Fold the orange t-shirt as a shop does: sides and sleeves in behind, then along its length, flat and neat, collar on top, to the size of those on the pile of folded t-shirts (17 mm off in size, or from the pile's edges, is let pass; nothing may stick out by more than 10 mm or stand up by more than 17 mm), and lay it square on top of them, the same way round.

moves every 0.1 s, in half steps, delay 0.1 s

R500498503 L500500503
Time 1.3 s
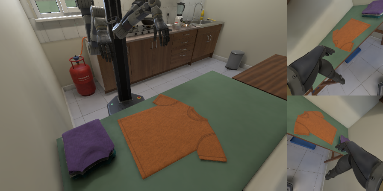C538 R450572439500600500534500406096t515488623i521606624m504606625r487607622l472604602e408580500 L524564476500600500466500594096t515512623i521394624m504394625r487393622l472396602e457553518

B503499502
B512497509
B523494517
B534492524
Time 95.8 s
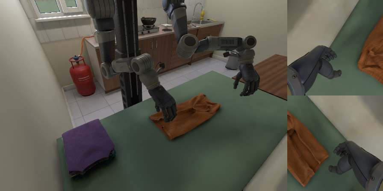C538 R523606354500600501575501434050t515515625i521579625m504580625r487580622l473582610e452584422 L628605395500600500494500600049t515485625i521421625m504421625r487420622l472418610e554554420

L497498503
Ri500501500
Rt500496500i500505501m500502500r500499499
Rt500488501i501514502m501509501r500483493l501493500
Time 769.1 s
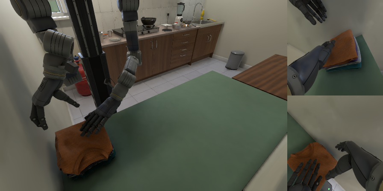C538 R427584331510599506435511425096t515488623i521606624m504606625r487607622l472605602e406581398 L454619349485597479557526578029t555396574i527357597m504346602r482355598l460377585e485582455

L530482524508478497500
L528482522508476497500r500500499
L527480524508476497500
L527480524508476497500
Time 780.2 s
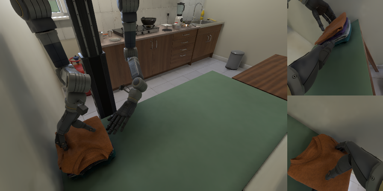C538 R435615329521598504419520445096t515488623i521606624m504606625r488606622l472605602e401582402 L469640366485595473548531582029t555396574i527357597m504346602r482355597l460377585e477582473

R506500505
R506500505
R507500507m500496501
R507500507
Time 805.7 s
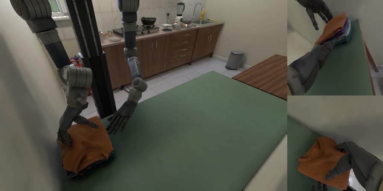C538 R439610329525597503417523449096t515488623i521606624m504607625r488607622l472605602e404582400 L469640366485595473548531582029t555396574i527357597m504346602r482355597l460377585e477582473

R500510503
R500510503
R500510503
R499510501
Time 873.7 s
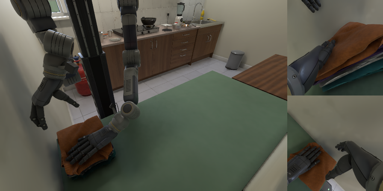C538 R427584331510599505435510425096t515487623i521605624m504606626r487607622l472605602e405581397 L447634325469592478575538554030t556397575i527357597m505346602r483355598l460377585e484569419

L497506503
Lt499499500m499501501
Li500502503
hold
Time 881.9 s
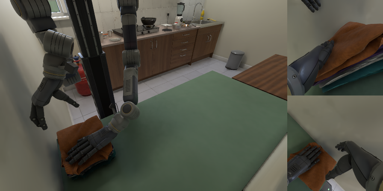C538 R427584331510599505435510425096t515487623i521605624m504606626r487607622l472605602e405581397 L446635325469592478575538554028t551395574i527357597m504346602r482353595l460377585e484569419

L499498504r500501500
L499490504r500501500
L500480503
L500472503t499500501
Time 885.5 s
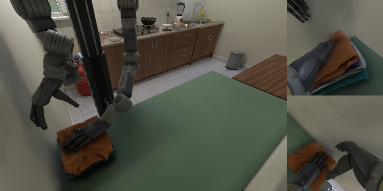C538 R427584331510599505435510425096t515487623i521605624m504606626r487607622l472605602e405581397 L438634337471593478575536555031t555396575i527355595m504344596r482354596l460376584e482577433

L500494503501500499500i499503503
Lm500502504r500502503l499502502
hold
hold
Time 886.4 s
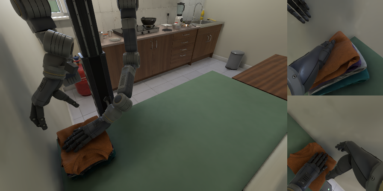C538 R427584331510599505435510425096t515487623i521605624m504606626r487607622l472605602e405581397 L438634337471593478576536554029t555396575i526357597m504346601r482355597l460378585e482577433

L500506503
L502508504m500501502
Ll501500500
hold
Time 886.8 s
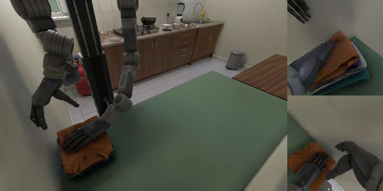C538 R427584331510599505435510425096t515487623i521605624m504606626r487607622l472605602e405581397 L438634337471593478576537554030t555396575i527356597m504346601r483355597l460378585e482577433

L499508504
L499510504r500501502
hold
Ll499501501
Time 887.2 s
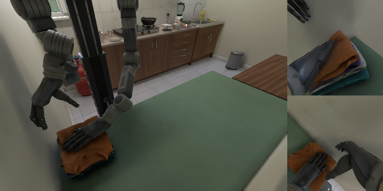C538 R427584331510599505435510425096t515487623i521605624m504606626r487607622l472605602e405581397 L438634337470593477575537554030t555396575i527356596m504346601r483355597l461377585e482577433

L502510504
Lm500502503r500502502
Li499503503
hold
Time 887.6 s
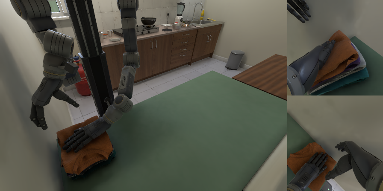C538 R427584331510599505435510425096t515487623i521605624m504606626r487607622l472605602e405581397 L438634337470593477575538554030t555396575i527356596m505345601r483354597l460377585e482577433

Lm499503503
Lr500502503
Lt500500499l500501502
Lm500503502
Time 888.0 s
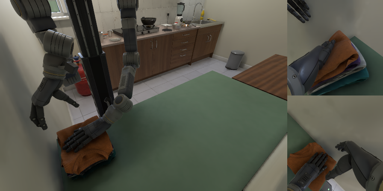C538 R427584331510599505435510425096t515487623i521605624m504606626r487607622l472605602e405581397 L438634337470593477575538554030t555396575i527356596m504346601r483354597l460377585e482577433

Li500503503r499501501
Lt501500500m500503503r499501500
Li499503504
L500508506t500500501r499501499l500501500
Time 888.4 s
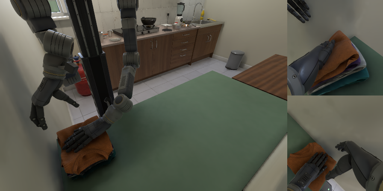C538 R427584331510599505435510425096t515487623i521605624m504606626r487607622l472605602e405581397 L438634336470593477575538554029t556396574i527356596m504347601r482355597l460377586e482577433

L500502506r499501499l500501499
L500496506r500501499l500501500
L499486504t501501500r500500498l500501500
L499476504r500498496l499498495
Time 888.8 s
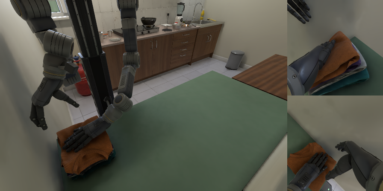C538 R427584331510599505435510425096t515487623i521605624m504606626r487607622l472605602e405581397 L438633337471593477575537554028t556396574i526357598m504348603r482356599l461379588e482577434

L498472506t499500500i500501501m500499500r500497494
L495472509503498500500i501499498m500498498r500496494l499497496
L487478521t499499500i501498497r500497497l500499500
L479484532
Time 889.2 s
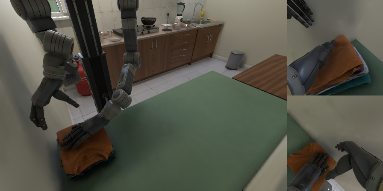C538 R427584331510599505435510425096t515487623i521605624m504606626r487607622l472605602e405581397 L437628338471593479575536555028t556396574i526359600m504347603r482356599l460377584e483578436

L477490535r500498498
L479498532
L482506529t501500500
L484510524r500499499
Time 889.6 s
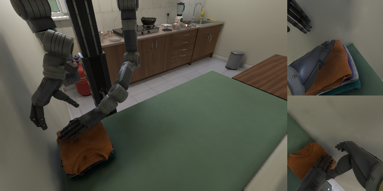C538 R427584331510599505435510425096t515487623i521605624m504606626r487607622l472605602e405581397 L433626344471594479575535556029t556396574i527357597m504347602r482354597l460377586e482580442

L488508516t499500500
L494506513
hold
hold
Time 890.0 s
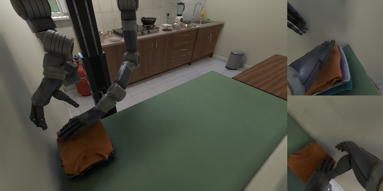C538 R427584331510599505435510425096t515487623i521605624m504606626r487607622l472605602e405581397 L430628348471594479575535556029t555396574i527357597m504347602r482353596l460377586e482581446

L499500501
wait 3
L500502503
L500506503
L500510503
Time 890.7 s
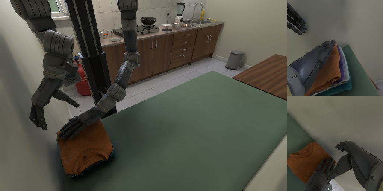C538 R427584331510599505435510425096t515487623i521605624m504606626r487607622l472605602e405581397 L430628348471594479575535556029t555396574i527357597m504347602r482353596l460377586e482581446

L501510501
L501508501
L499510501
L499510501
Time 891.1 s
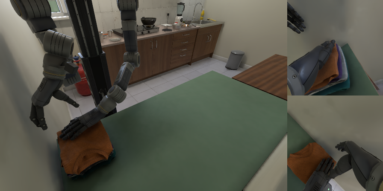C538 R427584331510599505435510425096t515487623i521605624m504606626r487607622l472605602e405581397 L430631348471594479575535556029t555396574i527357597m504347602r482353596l460377586e482581445

L500510503
L500510503
L500510503
L500510503
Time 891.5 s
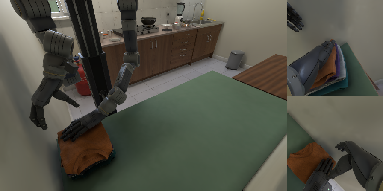C538 R427584331510599505435510425096t515487623i521605624m504606626r487607622l472605602e405581397 L430633348471593479575536556029t555396574i527357597m504346601r482353595l460377585e482581445

L500512503
L500514503503500500500m500502502r500501501l500500499
L500516503m500502503
L499498501500500500500i499501502m500503504r500502502
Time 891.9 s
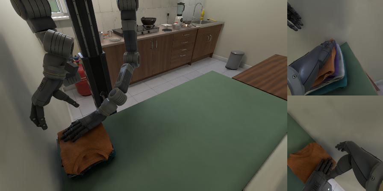C538 R427584331510599505435510425096t515487623i521605624m504606626r487607622l472605602e405581397 L430635348470593478575537555031t555396574i527356595m504345599r482352595l460377584e481580445

L500496503501500499500i499502503m500504505r500505504l500501502
Li499502503m501504504
L500502503503500497500r499503503
Lm500503503r499503503
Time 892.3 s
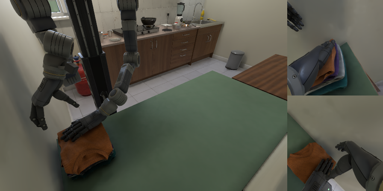C538 R427584331510599505435510425096t515487623i521605624m504606626r487607622l472605602e405581397 L430634348470593478575537555030t555396574i527356596m504346601r483356597l460377584e481581445

L500504503r499502502
Li500502502m500502503r500502503l501501501
Lr500501502
hold
hold
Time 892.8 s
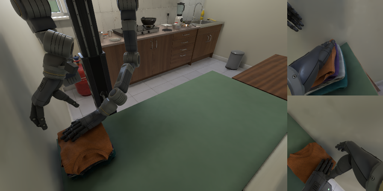C538 R427584331510599505435510425096t515487623i521605624m504606626r487607622l472605602e405581397 L430634348470593478575537555029t555396574i527357597m504347602r483356598l461378586e482581445

L500506503505500497500i499501501
L502508504l499500500
L502510504
hold
L500510503r499501502
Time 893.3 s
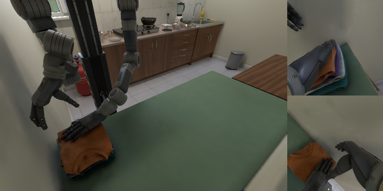C538 R427584331510599505435510425096t515487623i521605624m504606626r487607622l472605602e405581397 L430634348470593479575537555029t555396574i526356597m505346602r483355597l460377585e482580445

Li500502502
hold
L500510503m500504504
Lr499502502l500501501
Lr499503502
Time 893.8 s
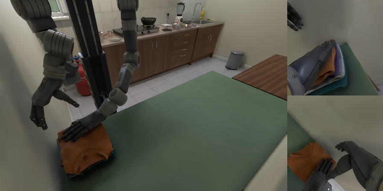C538 R427584331510599505435510425096t515487623i521605624m504606626r487607622l472605602e405581397 L430634348470593478575537555030t555396574i527356596m505346601r482354597l460377585e482580445

hold
Li500502503
Lm500504505
Li500503503
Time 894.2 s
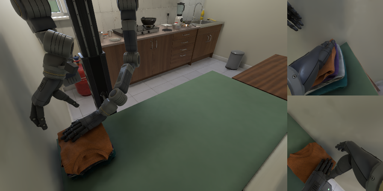C538 R427584331510599505435510425096t515487623i521605624m504606626r487607622l472605602e405581397 L430634348470593478575537555030t555396574i527356596m505346601r482355596l460377585e482580445

Lm499505505r500502503
hold
Lm499505505r500503504
Li499503503l500501501
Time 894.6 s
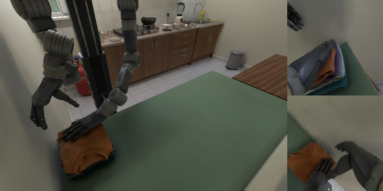C538 R427584331510599505435510425096t515487623i521605624m504606626r487607622l472605602e405581397 L430634348470593478575537555029t555396574i527356596m504346601r482355597l460377585e482580444

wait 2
L500504506
L502496504i500502503
L500484503m500504505
L500470503
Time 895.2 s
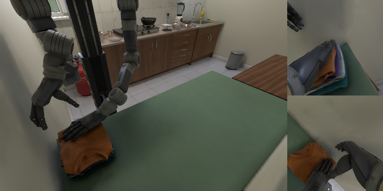C538 R427584331510599505435510425096t515487623i521605624m504606626r487607622l472605602e405581397 L430633348470593479575537555028t555396574i526357597m504348603r482356598l460378585e482581445

L504462504503494497500i500500501
L510462504501486496500i500498498m500498498r500498498l500499499
L525468508504480496500m500496496
L540474512504476496500i500499498m500497496r500498498
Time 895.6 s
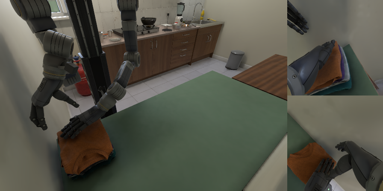C538 R427584331510599505435510425096t515487623i521605624m504606626r487607622l472605602e405581397 L432627349473594479573534559027t555396574i527358599m504350606r482357600l460378586e482581448

L553478515504474496500
L561478519505474494500
L562480523505474494500m500499499
L558482525504476496500
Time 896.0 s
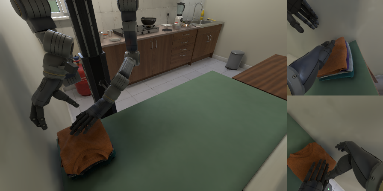C538 R427584331510599505435510425096t515487623i521605624m504606626r487607622l472605602e405581397 L443621351481596478561529574029t555396574i527357597m504347602r482355598l460377585e482582456

L547480525507476495500
L538478523510474495500
L533478523510474495500
L530478524508474497500
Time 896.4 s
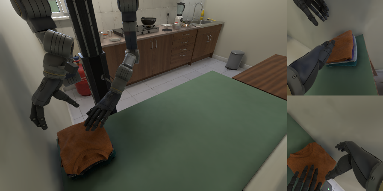C538 R427584331510599505435510425096t515487623i521605624m504606626r487607622l472605602e405581397 L454617357488597480546523586029t555396574i527357597m504346602r482355598l460377585e481583464

L530480524510474498500
L528480522511476496500
L528480522511476496500
L527478521510474498500
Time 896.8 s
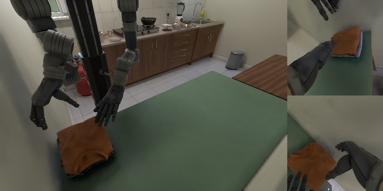C538 R427584331510599505435510425096t515487623i521605624m504606626r487607622l472605602e405581397 L462613361494599485529516594029t555396574i527357597m504346602r482355598l460377585e480582468

L528478520510474498500
L525480520511474496500
L524480518511474496500
L522480517511476496500
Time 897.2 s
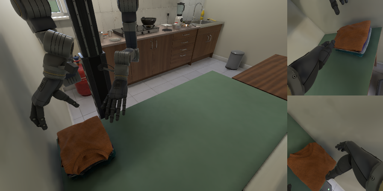C538 R427584331510599505435510425096t515487623i521605624m504606626r487607622l472605602e405581397 L468608366498600492509508599029t555396574i527357597m504346602r482355598l460377585e480582469

L521482516508478497500
L516484515508480497500
L512488511507486498500
L506492508504490498500
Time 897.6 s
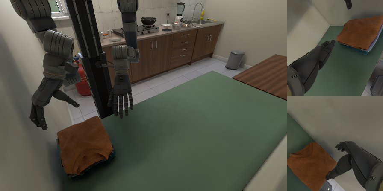C538 R427584331510599505435510425096t515487623i521605624m504606626r487607622l472605602e405581397 L473604369501600499492501600029t555396574i527357597m504346602r482355598l460377585e481583467

L503494505
hold
hold
hold
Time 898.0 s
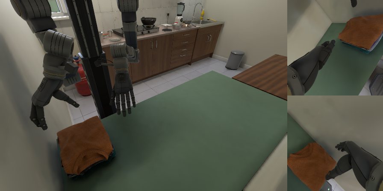C538 R427584331510599505435510425096t515487623i521605624m504606626r487607622l472605602e405581397 L474603370502600501487499599029t555396574i527357597m504346602r482355598l460377585e481583466

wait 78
L499502499499502501500
L497504497497506500500
L495508493494512500500
L495512490493518502500
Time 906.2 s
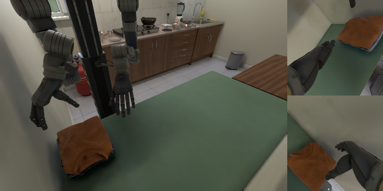C538 R427584331510599505435510425096t515487623i521605624m504606626r487607622l472605602e405581397 L473604369501600500491500600029t555396574i527357597m504346602r482355598l460377585e481583467

L493516486492522503500
L489518482489524504500
L486518480487524502500
L484516478487524502500
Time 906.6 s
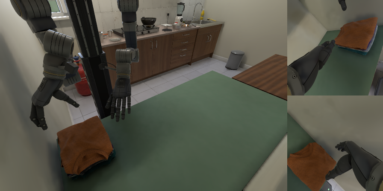C538 R427584331510599505435510425096t515487623i521605624m504606626r487607622l472605602e405581397 L471608365499600493508507599029t555396574i527357597m504346602r482355598l460377585e480582468

L486516477487524502500
L484516475487526502500
L483518474487526502500
L480518474489526504500
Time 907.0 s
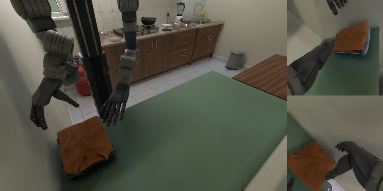C538 R427584331510599505435510425096t515487623i521605624m504606626r487607622l472605602e405581397 L468611359495599484527517595029t555396574i527357597m504346602r482355598l460377585e480583467

L477516472490526505500
L475516468490526505500
L474514463490524505500
L469512459492524506500
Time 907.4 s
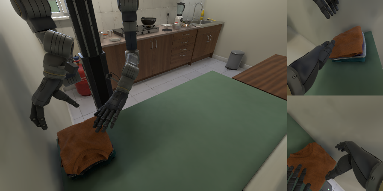C538 R427584331510599505435510425096t515487623i521605624m504606626r487607622l472605602e405581397 L463615352488597479544524586029t555396574i527357597m504346602r482355598l460377585e481583461

L466514460492526506500
L463514460491526508500
L466514460491526508500
L468516461490526505500
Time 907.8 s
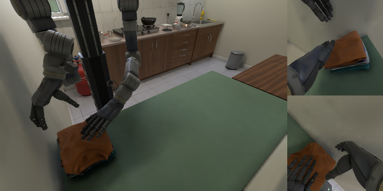C538 R427584331510599505435510425096t515487623i521605624m504606626r487607622l472605602e405581397 L455619342478595476559532574029t555396574i527357597m504346602r482355598l460377585e483582450

L471520466490526505500
L475522470492524506500
L481524476493520505500
L488526484495514503500
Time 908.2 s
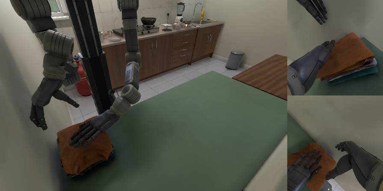C538 R427584331510599505435510425096t515487623i521605624m504606626r487607622l472605602e405581397 L448623334470592476570539560029t555396574i527357597m504346602r482355598l460377585e485578438

L491522492497510503500
L496516496499506501500
L499508499
hold
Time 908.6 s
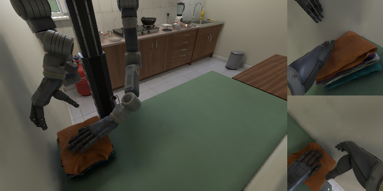C538 R427584331510599505435510425096t515487623i521605624m504606626r487607622l472605602e405581397 L447628332467591476573541554029t555396574i527357597m504346602r482355598l460377585e485575431

hold
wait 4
L499504501
L499508501
L500508503
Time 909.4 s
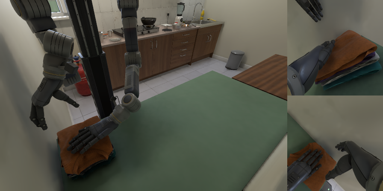C538 R427584331510599505435510425096t515487623i521605624m504606626r487607622l472605602e405581397 L446629332467591476573541555029t555396574i527357597m504346602r482355598l460377585e485575430

L500508503
L500510503
L499510501
L499510501
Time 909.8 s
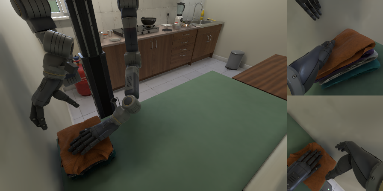C538 R427584331510599505435510425096t515487623i521605624m504606626r487607622l472605602e405581397 L447631332467591476573541554029t555396574i527357597m504346602r482355598l460377585e485575430

L500508503
L500508503
L500510503
L500510503
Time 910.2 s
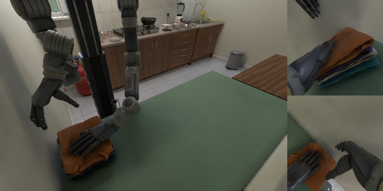C538 R427584331510599505435510425096t515487623i521605624m504606626r487607622l472605602e405581397 L446633332467591476573541554029t555396574i527356596m504346602r482355597l460377585e484575429

L500512503
L499512501
L500512503t501500500r500502501
L500514503i500501502m501502502
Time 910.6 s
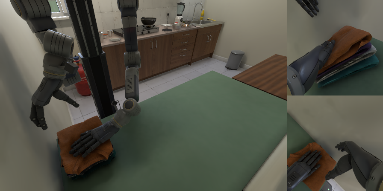C538 R427584331510599505435510425096t515487623i521605624m504606626r487607622l472605602e405581397 L446635332466591475573542554030t555396574i527355595m504345600r483354596l460377585e484574428

L500516503i500502503
L500498503501500499500m501503503r500503503
Li500504504m500504504r499504504
Lt500501501m500503504r499503504
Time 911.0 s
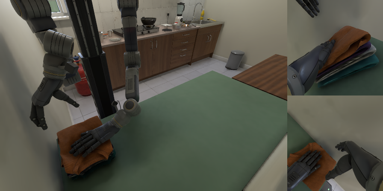C538 R427584331510599505435510425096t515487623i521605624m504606626r487607622l472605602e405581397 L446635332465590475573543554030t556396574i527356596m504346601r483355596l460377585e484574428

L500502503i500502503r499503504
hold
hold
Lr499502503
